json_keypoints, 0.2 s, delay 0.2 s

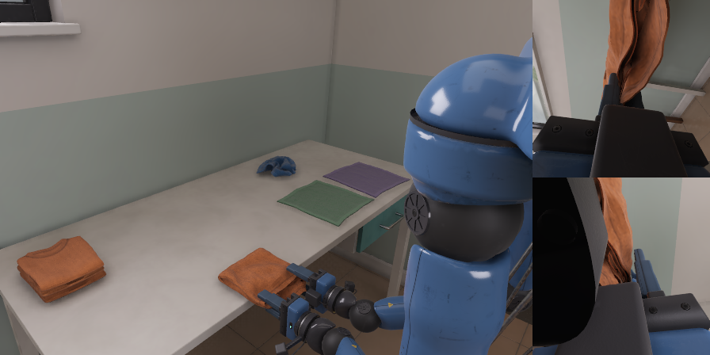R 512 -60 813, 100 0 0, 0 0 100, 36. L 511 55 805, 100 0 0, 0 0 -100, 10. Base. Camera -14 640 1484, 61 -68 -40, -74 -68 2
{"right": {"points": [392.0, -60.1, 813.1, 512.0, -59.8, 785.1, 512.0, -59.9, 841.1]}, "left": {"points": [390.7, 54.7, 804.9, 510.6, 55.2, 789.5, 510.7, 55.1, 819.8]}, "base": [0.0, 0.0, 0.000]}

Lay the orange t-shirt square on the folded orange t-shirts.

{"right": {"points": [391.1, -59.5, 817.2, 511.1, -59.2, 789.8, 511.0, -59.2, 845.4]}, "left": {"points": [390.6, 54.7, 804.9, 510.6, 55.2, 792.1, 510.7, 55.1, 817.2]}}
